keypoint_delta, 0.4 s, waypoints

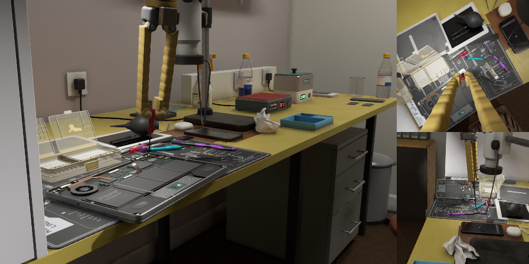R -102 149 914, -11 99 9, 86 5 50, 12. Camera 274, 0 22 98, 100 0 0

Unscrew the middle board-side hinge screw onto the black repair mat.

R500502500521503497479498503
